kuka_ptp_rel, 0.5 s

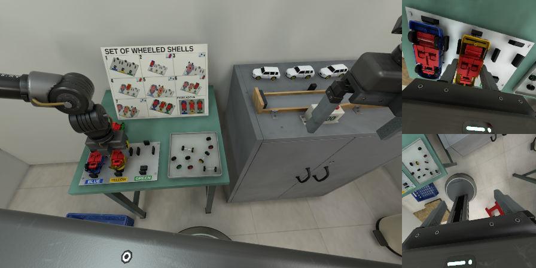R joints 153 35 -113 138 -62 45 -167, 332 -221 383, 0 0 -100, 0 -100 0, 110. L joints 96 53 -120 125 -67 -11 -10, 394 350 50, 0 0 -100, 19 -98 0, 50. Torso joints 713. Camera 123 9 618, 58 7 -81, 12 -99 0

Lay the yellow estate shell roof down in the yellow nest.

R: PTP_REL {A1 -0.03, A2 -0.04, A3 -0.02, A4 -0.08, A5 -0.03, A6 0.01, A7 -0.07}
L: PTP_REL {A1 -1.45, A2 -0.19, A3 -0.11, A4 -0.91, A5 0.84, A6 -1.02, A7 -0.80}
L: GRIP(45.7)
